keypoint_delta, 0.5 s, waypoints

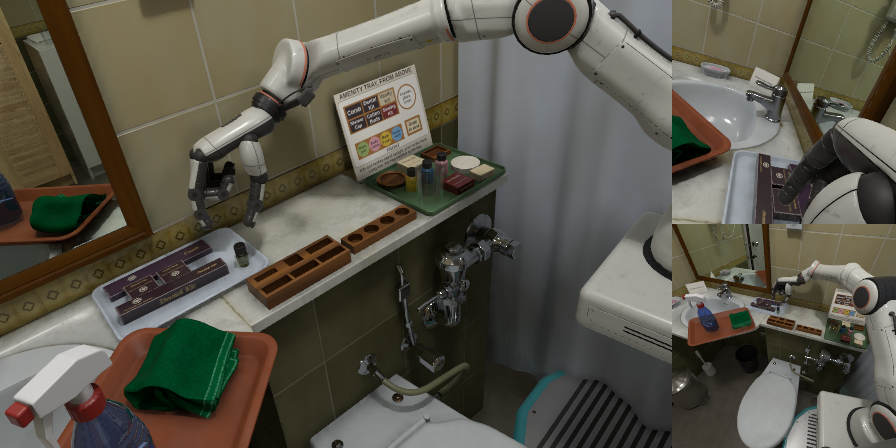R -244 471 765, -11 92 -37, -93 -23 -29, 30, tips 21 30 177, 21 102 178, 9 62 106, -14 57 94, -30 55 84. Base. Camera 577, -6 55 83, 99 12 0

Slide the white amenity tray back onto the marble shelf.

R472520475490512595491519567t500500500i500500500m500500499r500500500l500500500 B500500500
